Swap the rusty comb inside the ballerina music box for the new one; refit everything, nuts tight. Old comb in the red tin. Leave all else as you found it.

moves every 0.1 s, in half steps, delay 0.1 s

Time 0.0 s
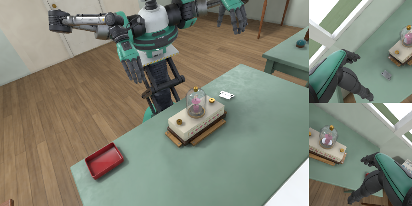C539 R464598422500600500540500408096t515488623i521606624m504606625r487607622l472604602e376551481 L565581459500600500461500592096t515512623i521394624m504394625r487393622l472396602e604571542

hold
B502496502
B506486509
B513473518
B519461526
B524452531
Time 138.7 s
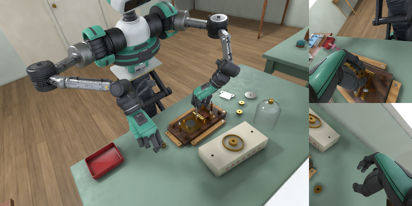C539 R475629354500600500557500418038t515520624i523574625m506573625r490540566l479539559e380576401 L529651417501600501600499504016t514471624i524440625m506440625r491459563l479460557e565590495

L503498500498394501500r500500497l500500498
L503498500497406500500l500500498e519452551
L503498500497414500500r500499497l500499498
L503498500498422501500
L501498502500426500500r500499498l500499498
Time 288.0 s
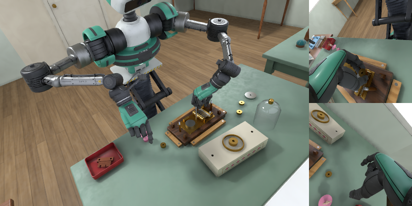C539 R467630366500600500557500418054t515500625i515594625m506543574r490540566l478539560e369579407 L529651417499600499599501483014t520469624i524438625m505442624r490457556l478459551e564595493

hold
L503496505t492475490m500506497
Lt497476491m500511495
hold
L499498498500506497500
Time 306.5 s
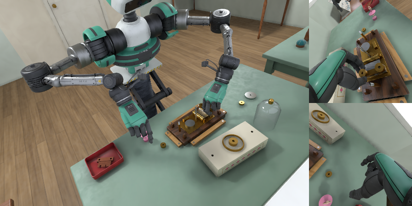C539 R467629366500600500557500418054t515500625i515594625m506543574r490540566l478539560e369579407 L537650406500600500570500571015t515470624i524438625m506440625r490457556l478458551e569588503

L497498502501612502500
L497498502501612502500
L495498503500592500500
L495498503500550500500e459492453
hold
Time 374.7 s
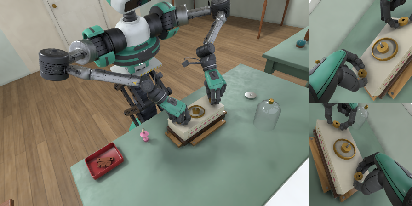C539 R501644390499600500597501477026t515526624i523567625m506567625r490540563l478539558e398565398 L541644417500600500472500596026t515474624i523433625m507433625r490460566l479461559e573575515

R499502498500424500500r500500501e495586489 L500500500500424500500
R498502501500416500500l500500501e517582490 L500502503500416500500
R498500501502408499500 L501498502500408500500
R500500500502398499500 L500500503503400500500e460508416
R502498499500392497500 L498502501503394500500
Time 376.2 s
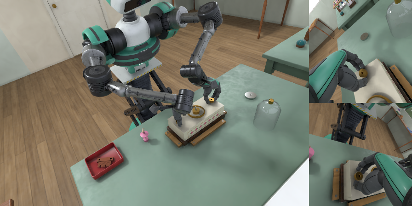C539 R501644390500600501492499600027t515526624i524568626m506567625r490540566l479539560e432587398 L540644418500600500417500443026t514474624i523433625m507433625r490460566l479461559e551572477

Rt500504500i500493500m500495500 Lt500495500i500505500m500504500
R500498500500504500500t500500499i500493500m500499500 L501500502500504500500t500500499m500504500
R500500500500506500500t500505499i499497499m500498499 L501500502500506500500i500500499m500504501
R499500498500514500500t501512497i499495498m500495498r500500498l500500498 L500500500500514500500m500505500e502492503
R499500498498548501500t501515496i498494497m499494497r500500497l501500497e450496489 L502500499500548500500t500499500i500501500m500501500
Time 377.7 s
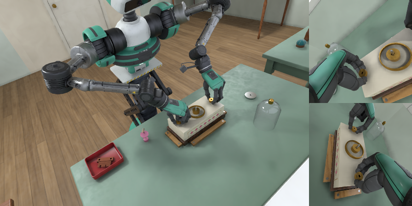C539 R501644390499600500600501502016t514531624i524561626m506562625r491541558l479541553e396576396 L541644417500600501450500586015t515470624i525438626m506441625r490460559l479460554e568564508

R499498498500576500500 L497498500500576500500t501488497e505486531
R499498498500574500500e519504496 L497498500498572501500t501486496i498509497m500507497r500499498
R499498498499570498500t503517495r500501499 L497498500500566503500t502484496i498510497l500499499
R499498498497568500500 L497498500500564500500t502483495m500508497r499499499
R499498498498570501500e548494495 L497498500500568500500t502486496i498509497m500507497r499498499l500499499e522578511
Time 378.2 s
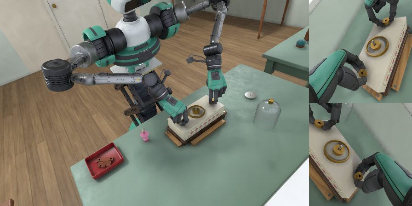C539 R501644390500600501580501440016t515531624i524561626m506562625r490542557l478542551e398575396 L541644417500600500512500599016t514470624i524438626m506441625r490458556l478459552e570563515

R500498500500574500500 L498498501500576500500t501488496i499508497m500506497e521604509
R500498500500578500500 L500498503500580500500t502485495r500499500e510598493
R499498498500588500500 L498498501500590500500t502484495i499510497m500507497
R499498498498602501500e594506505 L497498502500602500500t501483495
R499500498498612501500 L497498502500612500500
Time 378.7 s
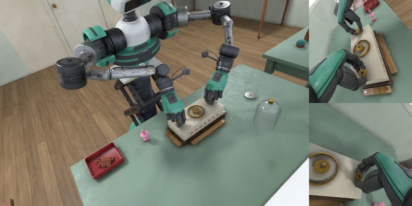C539 R501644390501600501524501403016t515530624i524561626m506561625r490542556l478542551e413574395 L541644416501600500572499569015t515470624i524438625m507441625r490457556l478458551e573583513

R498500501498616501500e598514517 L498498504500616500500t502484495m499508496
R498500501500616500500e594490526 L498498504500616500500t502486496i498509497m499507497
R498500501501614502500e591464536 L498498504500616500500t502488497i498508497
R498498501501586502500e566466531 L498498504500588500500t502489497m500506498e450492425
R498498501498542501500 L501498504502542499500m500505498
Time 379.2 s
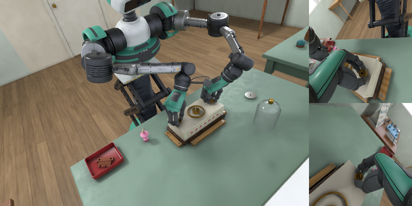C539 R501644390501600500430501429016t514530624i524561626m506561625r490542556l478542551e438573400 L540644416500600499597500475016t514470624i524438625m506441625r490457556l478458551e562588489

Lt502485496m500505498
Lt502487497m500504498
Rt502517495m500494497r500501499 Lt502486496m500505498
Rt501508498i499496499m500497499r500501500 L500498503t501493498i499504499m500502499
R498498501500498500500t500499500i500501500m500500501r500499500 L500498503500496500500t500501500i500499500m500501500
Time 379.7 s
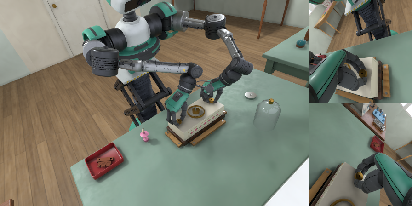C539 R501644390500600500418500443016t514530624i524561626m506561625r490542556l478542551e441571402 L540644417499600500590500457016t515471624i524439625m506441625r490457556l478458551e559587484

R499498498500494500500m500501500r500499500 L500498503500494500500m500499500
R500498500500490500500t500499500i500502500m500502500 L500498503500492500500t500501500i500498500m500498500
R500498500500476500500t500499500i500502500m500502499 L500498500502476499500t500501500i500498500m500497500
R498500501502454499500t500497500i500503500m500503500 L500498500500452500500t501503500i500496500m500496500
R498498501500428500500t500496500i500503500m500504500e458474488 L500500500499426498500t501503500e542496563
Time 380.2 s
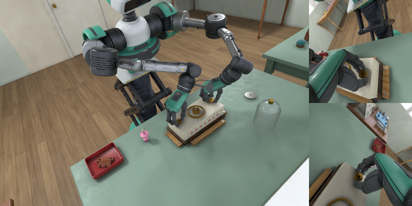C539 R501644390500600500423500436021t514528625i524563626m506564625r490542556l478542551e440570402 L540644417500600500594500465021t514474625i524437625m506439625r490457556l478458551e560587486

R500498503500408500500t500496500m500503500 L501500502499406498500
R501498502500396500500t500498500i500502500m500501500r500500501e428472485 L501498502500396500500t500499500i500498500m500496500r500500503l500501501e547486594
R500500500502392499500t500501500i500502500r500499504l500499501 L502498499498392501500t500498500i500499500r500502506l501502505
R500498500500396500500r500499503l500498505e412486486 L500498497498394501500r500504505l500502504
R498498501500402500500t500502500r500499506l500499504 L499498498497400500500r500502505l501502504e519460568
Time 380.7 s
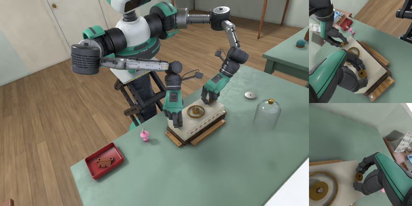C539 R501644390500600500494500400028t514524625i524567626m506567625r490541557l478541551e424564398 L540645417501600501590499544027t515476625i524433625m506433625r490457559l478459552e571585506

R498498501500408500500l501499506e419496496 L500498500497408500500t500499500r500499503l501501504e509444547
R497500500502418499500r500499503 L500500503498418501500r500499503l501500504
R500498497502426499500r500500502l501499503 L500498500498424501500r500500502
R500500497502428499500r500500502e451504503 L498500501500426500500e498478504
R500500500502426499500l500500501 L500500500500426500500r500501501l500500501
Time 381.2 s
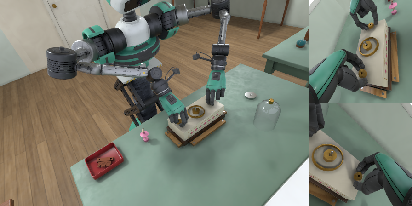C539 R501644390499600500567500426027t515526625i524568626m506567625r490540564l479539558e405564397 L540644417500600500531500595026t515474625i524433625m506433625r490459565l479461559e573573517

R500500500503424500500r500500502l500500501 L503498500500422500500
R499500498502426499500 L502498499498424501500
R500500497502430499500m500501500 L502498499499428498500
R500500497500432500500e489554491 L502500499500430500500
R502500499500428500500e489578488 L500500500500428500500
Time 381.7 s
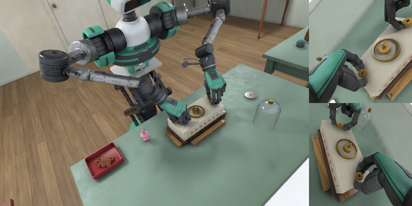C539 R501644390499600500599501483027t515526625i524568626m506567625r490540566l479539560e398566398 L541644417500600500466500594026t515474625i524433625m506433625r490460566l479461560e572572513

R498500501502420499500e502590489 L498500501500420500500
R497500500502412499500 L498500501502412499500
R499500498502402499500 L498500501503404500500
R501500502500396500500 L500500503503396500500e456510416
R502500503500392500500 L500500503500392500500
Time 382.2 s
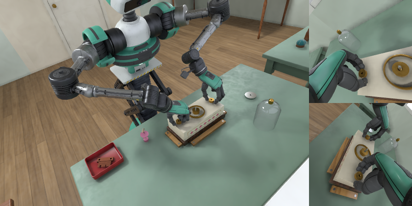C539 R500644390499600500584501554027t515526625i524568626m506568625r490540566l479539560e402584395 L541644417500600500412500547026t515474625i524433625m506433625r490460566l479461560e566573497

R501500502500390500500 L498500501502392499500e447508425
R500500500500390500500 L497502502503392500500e440486429
R500498500500396500500e606494518 L496500501503396500500e436464437
R500498500500430500500 L498498501501430502500e455472461
L500498500500470500500
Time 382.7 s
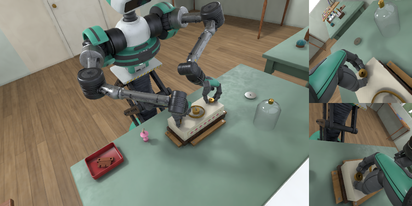C539 R501644390501600501504499600027t515526625i524568626m506568625r490540566l479539560e428587396 L540645418500600500411500455026t514474624i524433625m506433625r490460566l479461560e552572479

R499500498
hold
R500500500498500501500
hold
R500500500t500506500i500494500m500495500 Lt500494500i500504500m500505500
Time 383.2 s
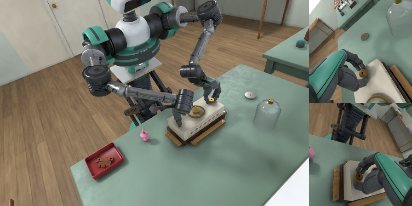C539 R501644390500600500492500600027t515526625i524568626m506568625r490540566l479539560e432587397 L540644418500600500418500443026t515474625i524433625m506433625r490460566l479461560e550570477

R500500500498502501500 L500500500501502502500
R500500500498504501500t500506500i500493500m500495500 L500498500500504500500t500499500i500505500m500505500
R500500500500506500500t501500500i500493500m500495500 L501498502500506500500i500505500m500505500
Rt501507498i499496499m500497499 L501500502500506500500i499500500m500505500
R500500500500504500500t502518494i498492496m500493496r500500498l500500498 L500500500500504500500i500499500m500506500
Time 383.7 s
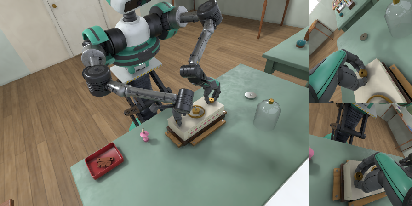C539 R501644390500600500494500600019t514529625i524562627m506563626r490540566l479539560e431587397 L540644417500600500416500445020t515473625i524437626m506438626r490460566l479461560e550570477

R499500498500512500500t503529489i498488494m500489494r500500497 L500500500500524500500t501492498i500503499m500502499
R500500500500528500500t503530488i498486494m500488494l501500497 L502500499500566500500t502482495i499509498m499506496r500500498l500500498e521472529
R500500500500552500500m499487494r500500497 L502500499498600501500t503474491i498513496m499510494r500500497l501500497
R500500503499580498500r500500497l501501497e418494484 L502498499498612501500t502475491m499510495r500500497
R501498502499588498500t506527489r500500497 L499498498500600500500t503473490i498514495m500511495r500500497l501499497
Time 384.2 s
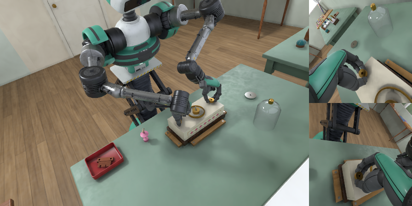C539 R501644390499600500515500599015t513532624i525560625m506563625r490540563l479539557e426587396 L541645417500600500401500485015t515471624i524439625m506441625r490460564l479461558e554566483

R501498502500568500500r500500497l500500498 L499498498499572498500t503472489m500512494r500500497e531486547
R501498502502546499500r500500497l500500498 L499498498500550500500i498515494r500500497l500500498
R501498502500538500500 L499498498498540501500r500500497l500500498
R501498502500536500500 L499498498498536501500t503473490l500500498
R501498502499536498500t507528489m500489495r499501498l500501498 L499498498500536500500r500499497l500499498e511494526
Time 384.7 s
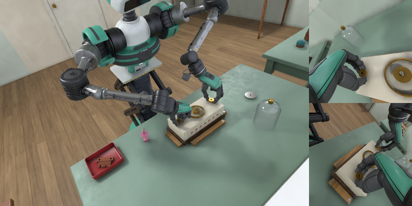C539 R501644390499600500566501575014t513532624i525560625m505561624r491540558l479540553e409585394 L541645417500600500412500547014t515470624i525439625m506441625r490460560l479460554e562563495

R501498502499550498500e460484502 L499498498500550500500
R500500500498578501500 L498498497500580500500
R503498500500594500500r500502499l500501499e451452510 L498498497500596503500r500499499l500499499e529506572
R500498500499588498500 L497498500498592501500
R502498499499578498500 L497498500500582500500e511492544
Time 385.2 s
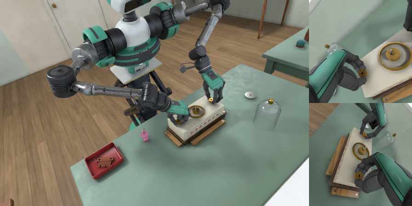C539 R501644390499600500596501528014t514532624i525560625m505561624r490541556l479541551e398580396 L541645417501600501452500588014t514470624i525439625m506441625r490459557l478459552e568563507

R500498500500572500500 L497498500501576502500r499499499
R500500500500568500500e500488503 L496498501501568502500e499492513
R502498499498564501500 L496498501500564503500e508518511
R502498499498564501500e508498497 L496498498500564503500e518554515
R500498497497568500500 L497498500501568502500e522582514
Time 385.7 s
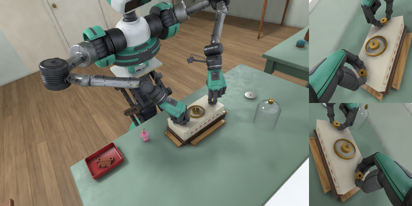C539 R501644390500600501594501466014t513532624i525560625m505562624r490542556l478542551e396573397 L541645417501600500517499599014t514470624i525439625m506441625r490458556l478459551e570563514

R500498497497572500500 L497498502501572502500e516592501
R500498497498574501500t508528489i496486495r500501500 L497498502501576502500e506588484
R500498497498586501500 L497498502501590502500t505472489r500499500
R500498497497602502500e590498495 L497498502501604502500
R500498497497610502500 L497498502500614503500
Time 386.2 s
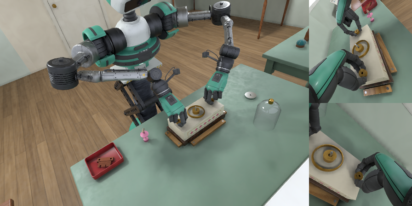C539 R501644390501600501554501416014t514532624i524561625m505561624r490543556l478542551e405573395 L541645416501600500575499567014t514470624i525439625m506441625r490458556l478459551e572583512

R500498497498610504500e603506508 L498498504498614501500e460518406
R499498498500590503500 L498498504500592500500
R499498498498562501500 L498498504502562499500
R499498498498544501500 L498498504502544499500
R499498498500538503500 L498498504502538499500
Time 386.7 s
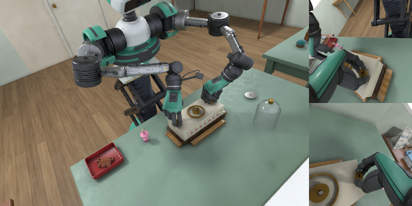C539 R501644390502600501475501403014t515532624i524561625m505561624r490543556l478542551e426575396 L540645416500600499599500488014t515470624i525439625m506441625r490457556l478458551e564588492

R499500498500538503500e532504507 L498498504502538499500e478488469
R499500498500538503500 L499498506502538499500
R497500500500538503500e531498510 L499498506502526499500t505472489i496515494m499511494
R498498501500496500500 L498498501500496500500
hold
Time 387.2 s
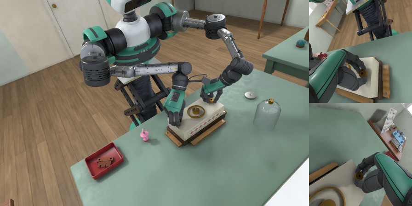C539 R501644390501600500445501416014t514532624i524561625m505561624r490543556l478542551e433576398 L540645416499600500591500458014t515470624i524439625m506442625r490457556l478458551e559587484

hold
Rt504527489i497484494
hold
hold
R500500500501512502500
R500500500501524504500
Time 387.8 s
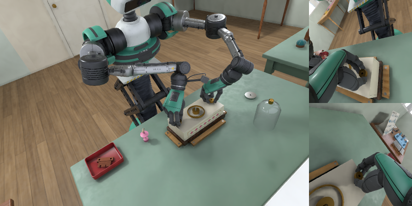C539 R501644390502600500452501412014t516532624i524561625m505561624r490543556l478542551e431575398 L540645416499600499593501463014t514470624i523439625m505442624r490457556l478458551e560587486

R500500500501532504500e530494511
R500498500501532502500e528482512
R500498500500522500500
hold
R498498501500502500500
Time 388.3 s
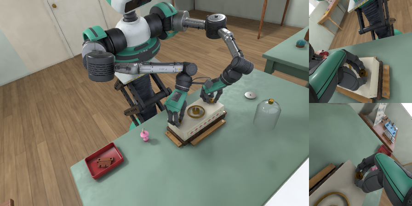C539 R501644390500600500433500425014t514532624i524561625m505562625r490543556l478542551e437574400 L540645416499600499593501463014t514470624i523439625m505442624r490457556l478458551e560587486

hold
Rt505522492i497487495m501491496 Lt503477492i498513495m500508496
R499498498500498500500t502509498i499495499m500496499 L498498501502496499500t501491498i499505499m500503499
R498498497500496500500t500499500i500501500m499500500 L498496504500494497500t500501500i500499500m500499500
R498498497500494500500t500499500m500501500 L497496502500492497500t500501500i500499500m500499500
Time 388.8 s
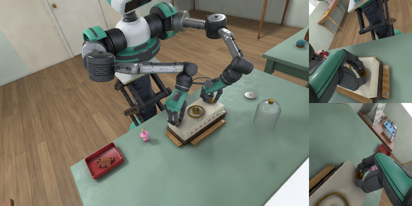C539 R501644390500600500433500426015t514532624i524561625m505562625r490543556l478542551e437574400 L540645417499600500593501463015t514471624i523439625m505441625r490457556l478458551e560587486

R498498497500490500500t500499500i500502500m500502500 L498498501502488499500t501501500i500498500m500498500
R499498498500470500500t500499500i500503500m500503500 L500500500500468500500i500497500m500498500
R500500500500446500500t501497499i500505500m500505500r500500501l500500501e467480491 L500500500500446500500t501502499i500495500m500494500r500500501l500500501e531496547
R500500503500420500500m501503500r500497503l500499503 L501498502499422498500m500494500r500502503
R498498501500400500500r500498506l501497504 L501498502499402498500t502500499m501495500r500502506l501502505
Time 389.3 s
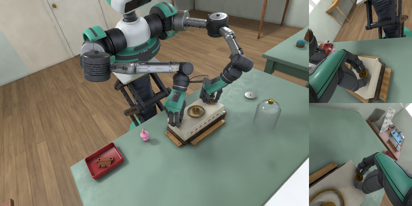C539 R501644389500600500451500413024t515527625i525565626m505566625r490543556l478542551e433572399 L540644417500600500599500485023t514475625i523435625m505438625r490457556l478458552e563587491

R498498501500390500500i499501500m501500500r500499504l500499504e406482485 L501500502500394500500t501499500i501499500r500500504l501501503e541484593
R498498501502388499500r500500503l500499502 L502498499500392500500r500500502l500501502
R498498501502392499500t500500501r500500502l500500502e402494496 L502498499498398501500r500500502l500500502
R498500501502400499500 L500500500497406500500e514458558
R501500502502408499500r500500502l500500502 L500500500497414500500t500499500r500500502e505442538
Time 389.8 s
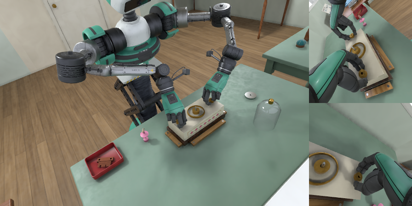C539 R501644390499600500542501409027t515525624i524568625m506567625r490541562l478539556e410568396 L540644417501600501573499568027t515475624i524433625m506433625r490459562l478460556e573582512

R500498500502416499500t500501500r500500502 L500498500498420501500r500500502l500500502
R497500500502420499500r500500502l500500502e460496506 L498500501500424503500r500500502e498468511
R499500498502424499500r500500502 L500500500500428500500e500492503
R502500499502428499500 L503498500500430500500r500501501
R502500499502430499500l501500501 L502498499500432500500r500501501l501501501
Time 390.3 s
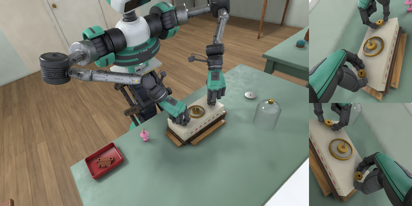C539 R500644390499600500593501464027t515526625i523568625m506567625r490541565l478539559e398568397 L540645417500600501511499599026t515474624i524433625m506433625r490459565l478460559e573573517

R502500499502426499500e491560491 L500500500500430500500
R500500500502420499500e497582490 L500500500499426498500
R497502500502416499500e517582490 L500498500499422498500
R498500501502406499500 L500498500500412500500
R500500500500396500500 L500500500500402500500e468494420
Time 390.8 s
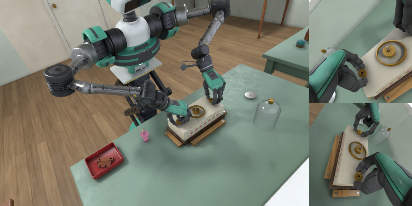C539 R501644390499600500595501530027t515526625i523568625m506567625r490541566l479539559e398582395 L540645417500600500449500586026t515474624i524433625m506433625r490460566l479461560e571573510

R503500500499388498500 L500500500500396500500
R500500500500386497500 L501500502503394500500e456508414
R500502500502386499500e613510508 L500502503503392500500
R500500500498388501500e616492516 L497502502503392500500
R503500500498418501500 L497498502501392502500e445498433
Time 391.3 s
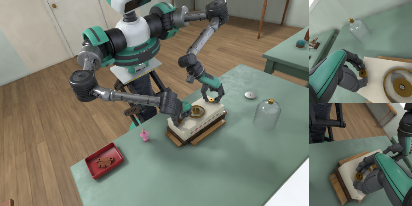C539 R501644390501600501528499596026t516527624i523568625m506567625r490541566l479539559e421589395 L541645417500600499401500512026t515474624i524433625m506433625r490460566l479461560e562575489

R500500500500462503500 L498502504501394502500e440474439
L496498501502424499500e453472457
L496498498502466499500
hold
Rt501499500
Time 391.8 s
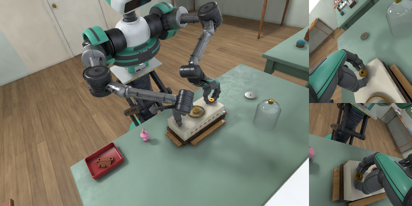C539 R501644390500600501492499600026t514527624i523568625m506567625r490541566l479539559e432588397 L540645417500600500418500443026t515474624i524433625m506433625r490460566l479461560e550572477

Rt501499500
hold
hold
hold
R500502500
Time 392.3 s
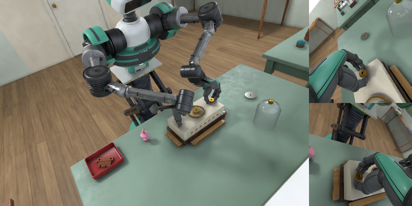C539 R501644390500600500492500600026t515526624i523568625m506567625r490541566l479539559e432587397 L540645417500600500418500443026t515474624i524433625m506433625r490460566l479461560e550572477

hold
Rt500499500
hold
Rt500503500i500496500m500496500 Lt500497500i500503500m500503500
R500500500500502500500t500504500i500495500m500495500 L501498502500502500500t500496500i500504500m500504500
R500500500500504500500i500495500m500495500 L501498502500504500500i500504500m500504500
R498502501500504500500t500505500i500494500m501500500 L501500502500504500500t500501500i500504500m500504500
R498502501500504500500t500504500i500499500m500501500 L501500502500504500500i500505500m500504500
R500502500500504500500t501507498i499496498m500496498 L500500500500506500500i499500500m500504500
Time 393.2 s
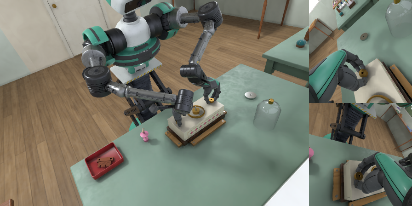C539 R501644390500600500494500600020t515529624i524563626m506564626r490541566l479539559e431587397 L540644418500600500417500444020t515473624i524437625m506438625r490460566l479461560e551572477

R500502500500518500500t502518494i499492497m499490496r500500497l500500498 L502500499500518500500m500504500
R500502500500558500500t503527489i498486495m499486494e442498487 L502500499498558501500t500497500i499502500m500501500e517476524
R498502501500596500500i498486495l501500497 L500500497498594501500t501488497i499508498m500504498r500500498l500500498
R498500501499612498500t504526490i497486495r500500497e386492488 L499498498500612500500t502480494i499511497m500507496r500500497l501500497
R501500502499606498500m500488495l501501498 L499498498500606500500t502476491i498514495m499511494r500500497
